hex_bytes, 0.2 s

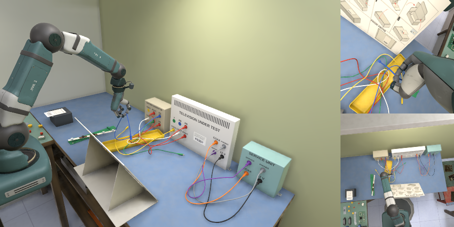R -203 512 1033, 49 81 32, -67 59 -46, 0, tips 18 38 106, 19 51 108, 7 45 63. Base. Camera 720, 2 43 90, 100 -5 0

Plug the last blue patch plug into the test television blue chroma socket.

84C7348EF7A57B1794FFF800800800800800800800800800800800800
